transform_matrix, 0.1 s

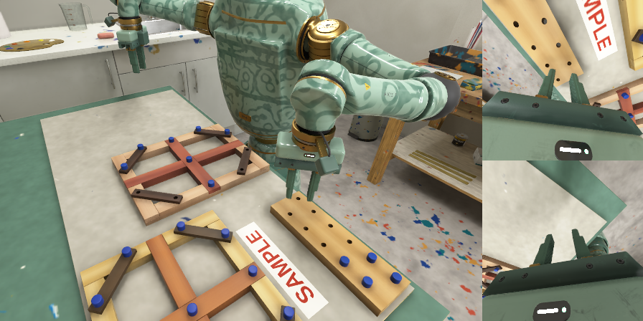R 386 -278 140, 1 -1 -100, -84 -55 0, 36. L 468 427 80, 0 -1 -100, 55 -84 1, 29. Base. Camera 839 612 454, -59 -54 -60, -68 73 1
right matrix: 0.546 -0.838 0.005 0.386 -0.838 -0.546 -0.006 -0.278 0.008 -0.001 -1.000 0.140; gripper: 0.036
left matrix: 0.836 0.549 0.001 0.468 0.549 -0.836 -0.009 0.427 -0.004 0.009 -1.000 0.080; gripper: 0.029
base: 0.000 0.000 0.000

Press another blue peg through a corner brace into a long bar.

right matrix: 0.545 -0.838 0.005 0.386 -0.838 -0.545 -0.005 -0.278 0.006 -0.001 -1.000 0.140
left matrix: 0.835 0.550 0.005 0.486 0.550 -0.835 -0.003 0.477 0.003 0.006 -1.000 0.080
